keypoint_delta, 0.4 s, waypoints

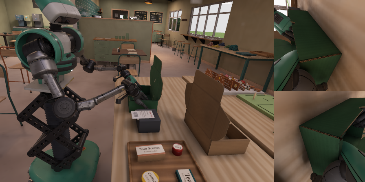R 87 485 871, 74 66 -13, -14 34 93, 33, tips 16 26 124, 20 77 125, 4 71 125, -12 67 121, -27 71 109. L 34 486 1131, 69 71 13, -11 -8 99, 27, tips 14 -26 124, 21 -68 125, 4 -68 125, -13 -67 121, -27 -67 109. Base. Camera 1315, 2 39 92, 100 -5 0

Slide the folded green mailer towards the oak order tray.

R500501499504492481497507522t498487500i501510500m500510501r500513501l500511500 L500501500499499512502501488t501506500i500494500m500493500r500492500l499490500
